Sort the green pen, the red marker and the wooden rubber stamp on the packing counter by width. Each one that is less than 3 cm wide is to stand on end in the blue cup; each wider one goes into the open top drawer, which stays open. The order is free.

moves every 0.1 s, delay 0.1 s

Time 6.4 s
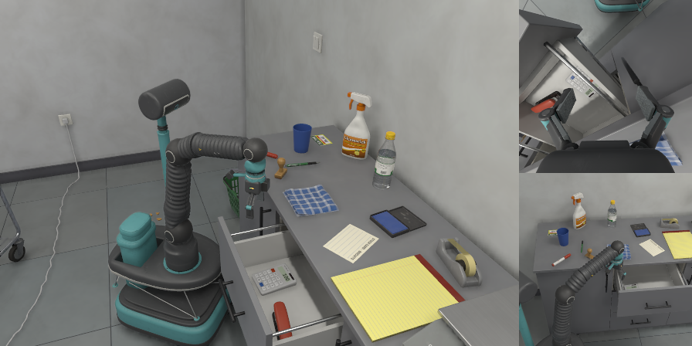C532 R498713535500600500534500594096e426686590

hold
R500497500
R500491500e500491500
R500482500e500482500
R500476500e500477500
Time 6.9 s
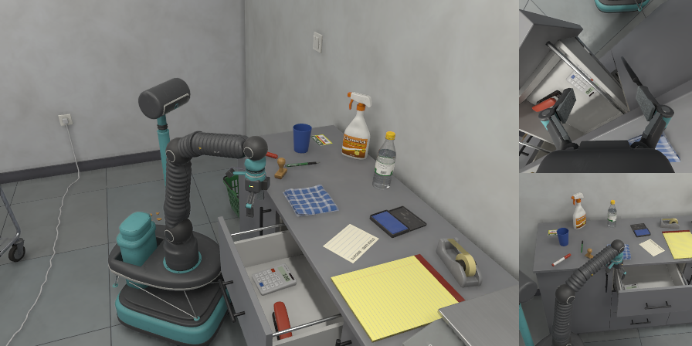C532 R498709535500600500534500594096e426683590

R500473500e501478499
R500476500e501478499
R500478500e500478500
R500481500e499478501
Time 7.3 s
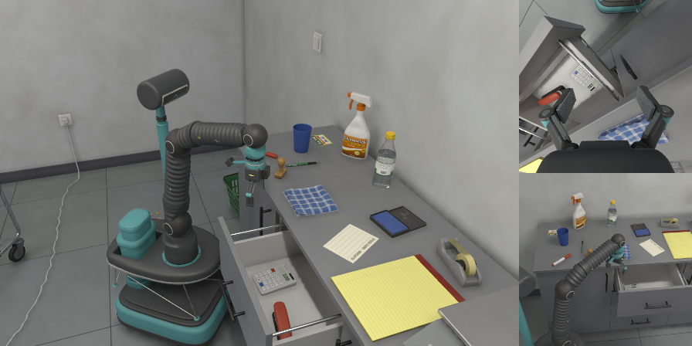C532 R499698535500600500534500594096e427673590

R500486500e498480502
hold
hold
hold
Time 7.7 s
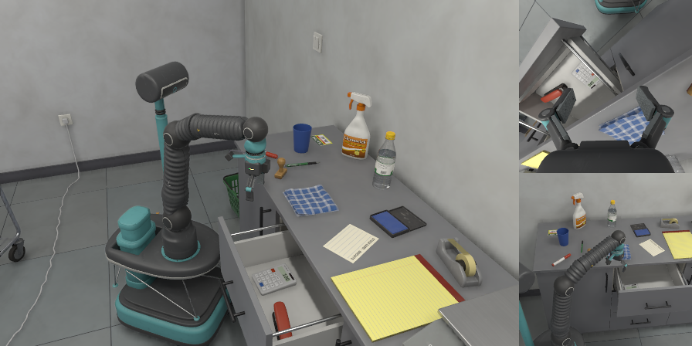C532 R499695535500600500534500594096e426668590

hold
hold
R505493513500501499460
R510485528500502499500
R514479540500504498500
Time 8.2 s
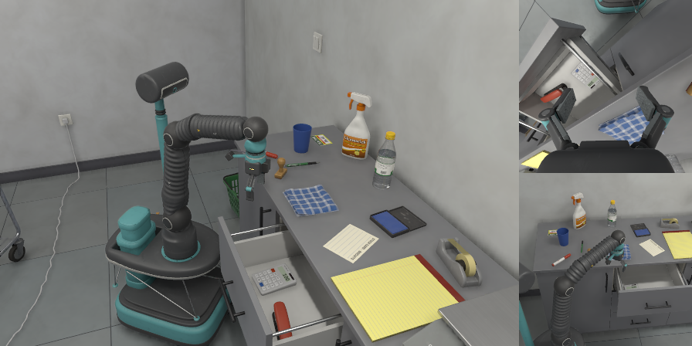C532 R500693538501600500535500594096e426668592

R517478545501504498500
R519477548501504498500
R519479549501505498500
R520482550501505498500
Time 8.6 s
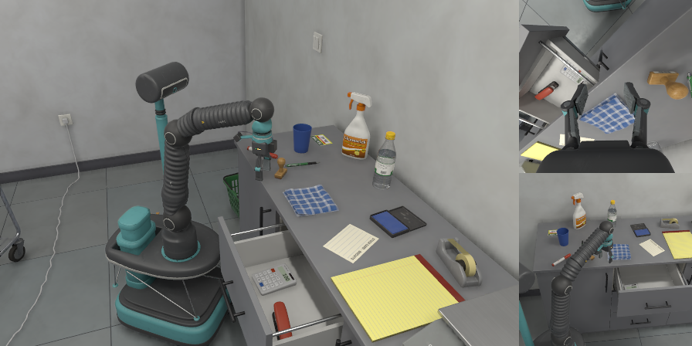C532 R507683557503600499540499592056e427668594

R521485550501505498500
R521489547500504498500
R518493542500504498500
R514496531
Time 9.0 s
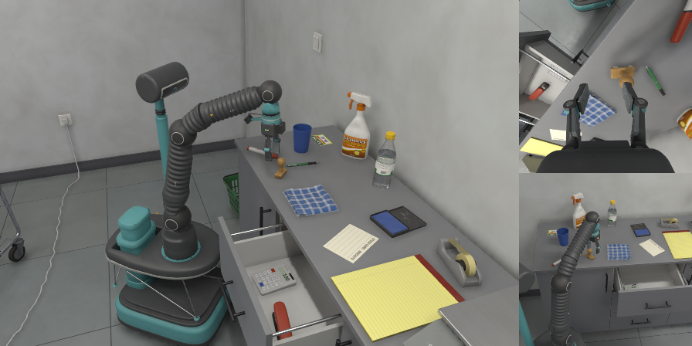C532 R516678578506600498546498589056e432669597

R509498520
R504500509
hold
hold
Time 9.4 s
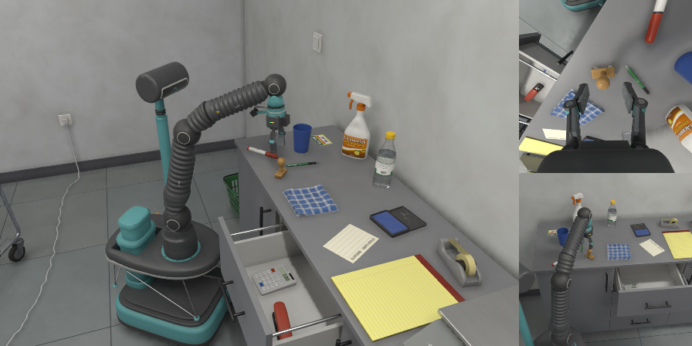C532 R519677585507600499548498588056e434669597

hold
R505506496500500502500
R510514492501500504500
R512526491501501505500
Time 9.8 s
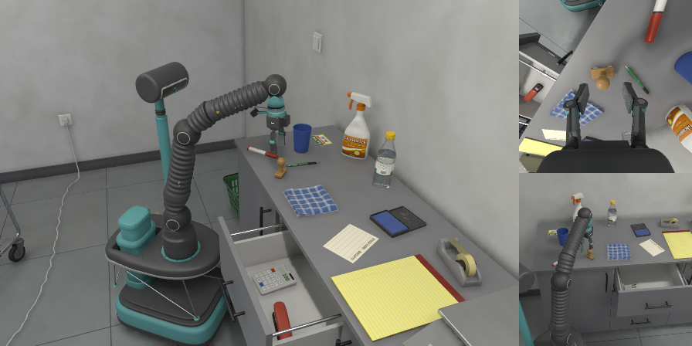C532 R520679584505600499548498588056e436670597

R508531493500501504500
R504529497500500503500
R501522499
R500512500
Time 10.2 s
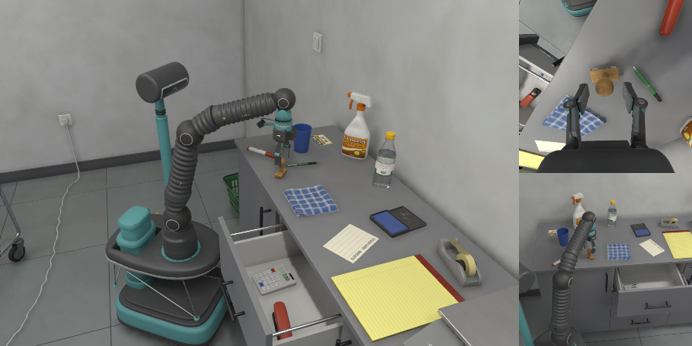C532 R523691582499600500548500588056e436670597

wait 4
R500500500500500500460
R500500500500500500460
R500500500500500500460
hold
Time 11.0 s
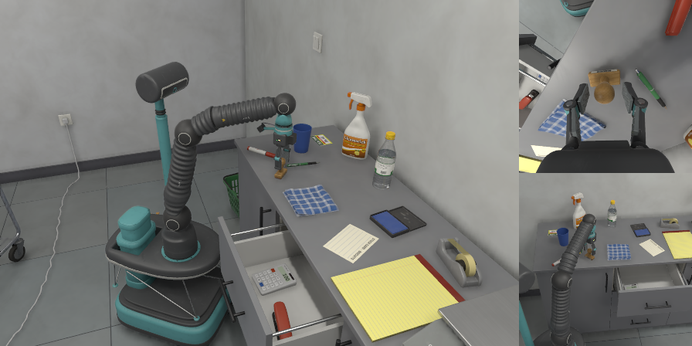C532 R524693582500600500548500588056e435669597

hold
R499500500500500500460
R499500500500500500469
hold
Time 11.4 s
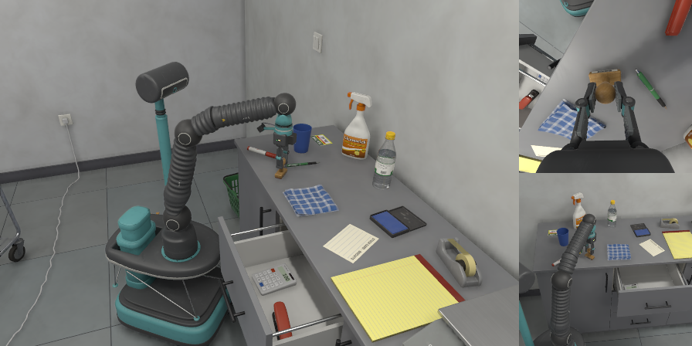C532 R523693582500600500548500588029e435669597

hold
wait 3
R500493499
R500486497
R499484484499502499500
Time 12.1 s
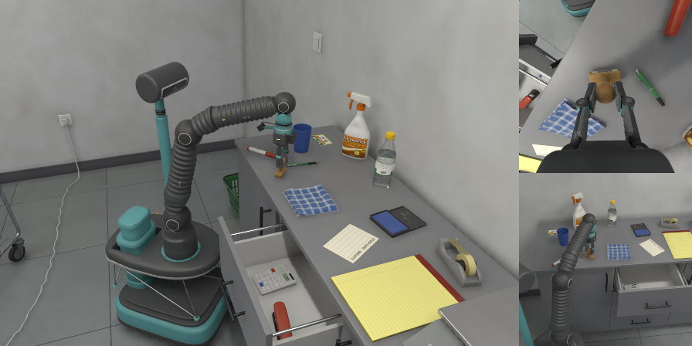C532 R523690581500600500548500588029e436670596

R498486468499503499500
R496487454499504500500
R495489447498506500500
R494492444497507500500
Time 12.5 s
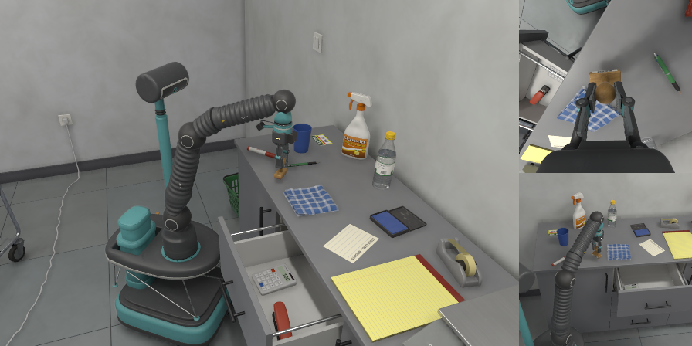C532 R522684564501600499554501584029e440671591

R493494443497507500500
R493497443497507500500
R491499443497508500500
R489502444498509501500
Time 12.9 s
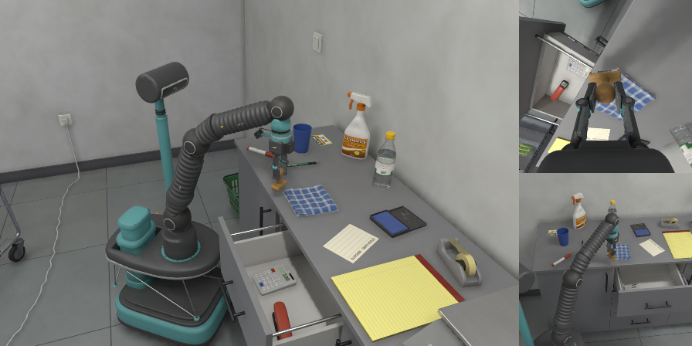C532 R518683540500600495562503578029e445674583

R487505444498509501500
R485511446498510501500
R483516448499510501500
R485523451500510501500
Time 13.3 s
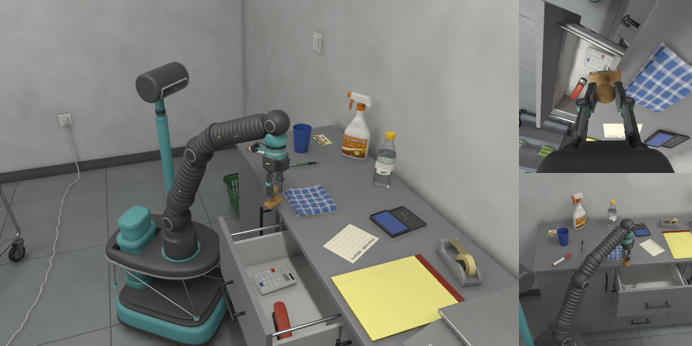C532 R512687517499600494573505568029e447677573

R488531454500510500500
R492537459500510500500
R495541462500510500500
R500545465501510500500
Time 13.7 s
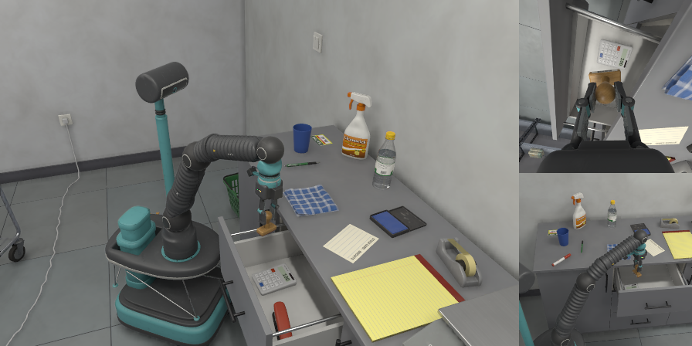C532 R508702499497600496582504557029e447679566

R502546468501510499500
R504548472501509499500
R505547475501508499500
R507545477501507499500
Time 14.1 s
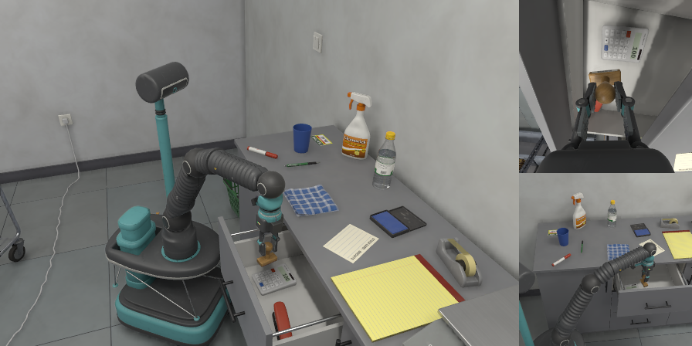C532 R509722487498600498589502546029e448682559

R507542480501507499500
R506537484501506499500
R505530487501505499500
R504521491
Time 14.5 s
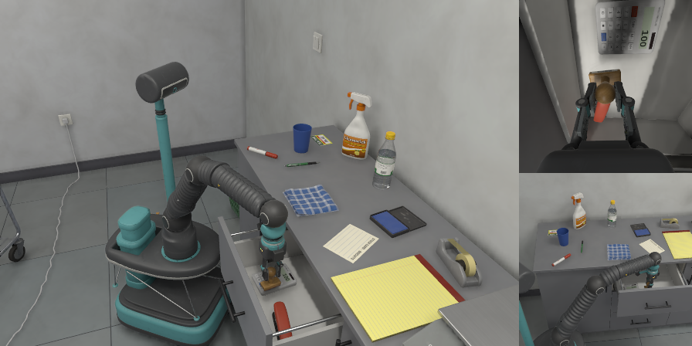C532 R512738479499600500593501538026e451686554

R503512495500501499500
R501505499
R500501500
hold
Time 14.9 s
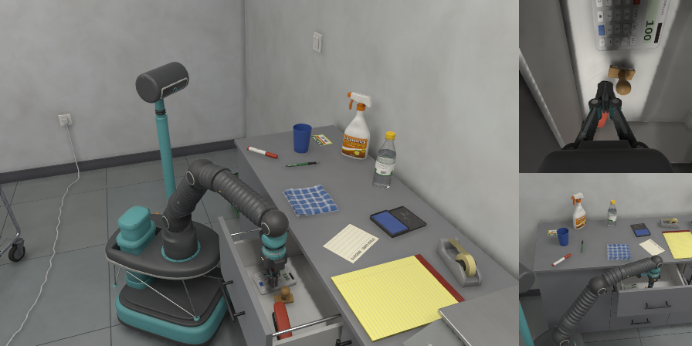C532 R512741478500600501593500537000e452687553

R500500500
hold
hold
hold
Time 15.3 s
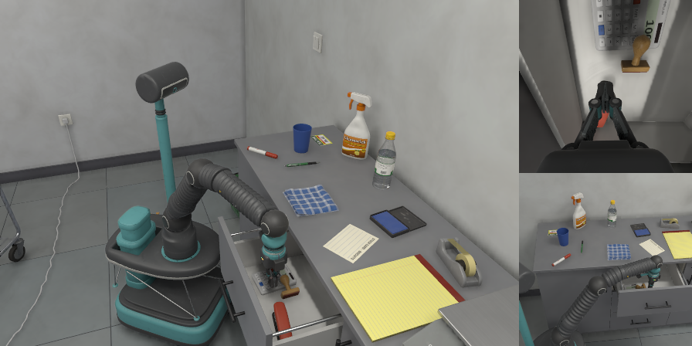C532 R512741478500600500593500537000e452687553

R502501502498500498540
R505503504495500496540
R509506507492500493540
R512508509489500491540
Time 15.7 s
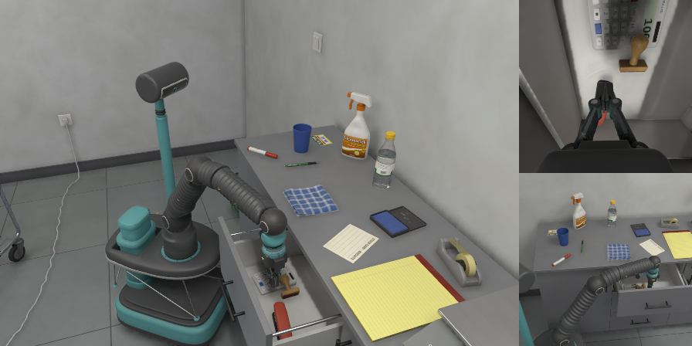C532 R514743479505600494593497537010e449684557

R514509510488500490540
R514509510487500489540
R514509510487500489537
R514508510487500489500
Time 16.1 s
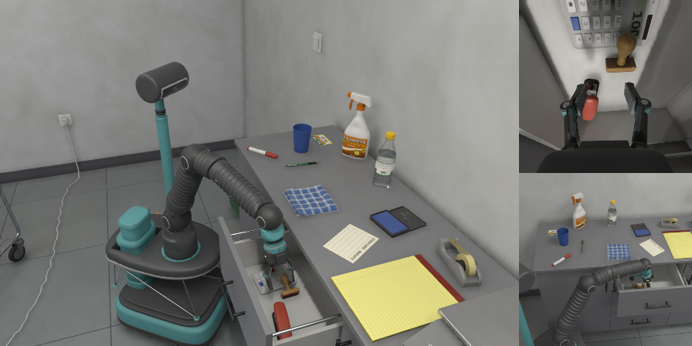C532 R520747483520595476592490538082e444677567

R514509510487500489500
R512508509488500490500
R509505507491500492500
R507504505494499495500
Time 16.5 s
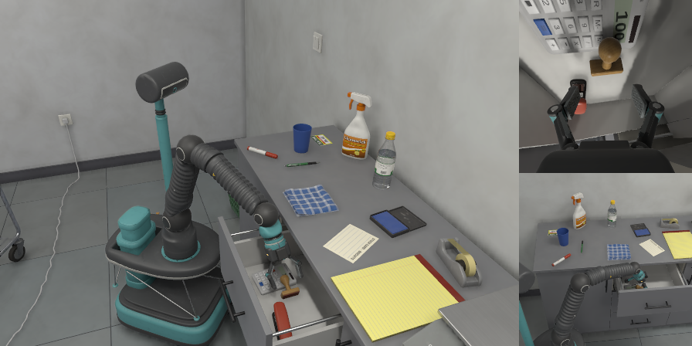C532 R526750487533586461590484540084e440674574

R503502503497499497500
R501501501499500499500
hold
hold
